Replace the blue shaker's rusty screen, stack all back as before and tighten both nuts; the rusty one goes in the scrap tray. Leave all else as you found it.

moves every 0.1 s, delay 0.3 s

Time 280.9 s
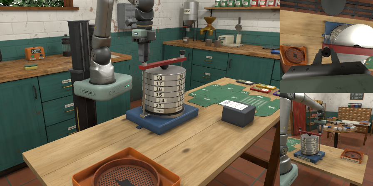C520 R500552494500600499558500581031e455470569

R499500500500443500500
R500500500500441500500
R501500500500441500500
R500500500500441500500
R500500500500441500500
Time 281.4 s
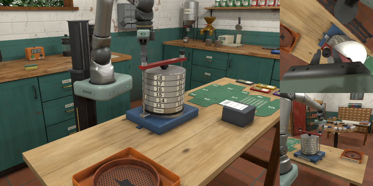C520 R500552494500600500497500600037e454470568

R500500500500441500500
R500500500501441500500
R500500500501442500500
R500500500500442500500
R500500500500441500500
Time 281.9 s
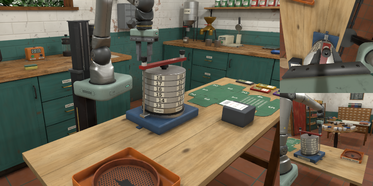C520 R500552494500600500409500540037e453470568

R500500500500441500500
R500500500500441500500
R500500500500441500500
R500500500500441500500
R500500500500441500500
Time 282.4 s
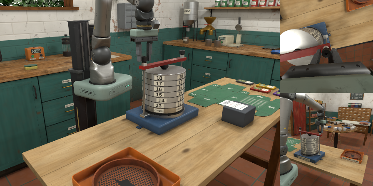C520 R500552494500600500424500436037e453470567

R500500500500442500500
R500500500500442500500
R500500500500441500500e495500497
R500500500500441500500
R499500499500442500500
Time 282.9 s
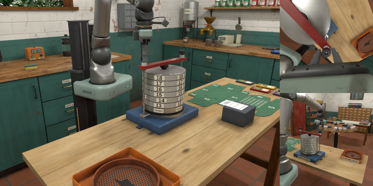C520 R500552494500600500525500403037e452470567

R500500500500441500500
R500500501500444500500
R500500500500463500500
R500500500500483500463
R500500500500494500500
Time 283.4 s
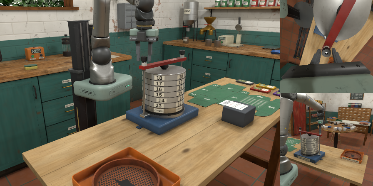C520 R500552494500600500598500480037e450470565

hold
hold
R500500500500504500500
R500500500500524500500
R500500500500545500500
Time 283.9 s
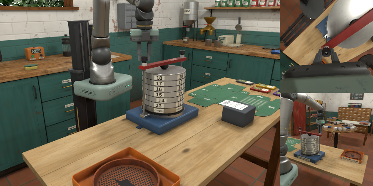C520 R500552494500600500599500517026e450470565

R500500500500554500500
R500500500500555500500
R500500500500555500500
R500500500500556500500
R500500500500555500500
